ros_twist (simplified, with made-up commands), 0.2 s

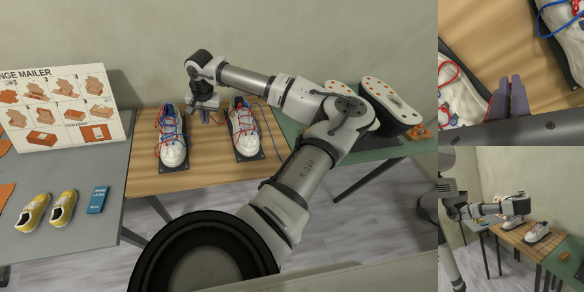R 730 -42 123, 6 -2 -100, 33 94 1, 4. Base. Head -9 54. Camera 243 -12 618, 59 -10 -80, -16 -99 0

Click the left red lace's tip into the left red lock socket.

twist: {linear: {x: -0.074, y: -0.078, z: -0.256}, angular: {x: -0.04, y: 0.16, z: 1.06}}
gripper: {position: 0.000}
cmd_vel: {linear: {x: 0.000, y: 0.000}, angular: {z: 0.00}}
head: {pan: 0.00, tilt: 0.00}
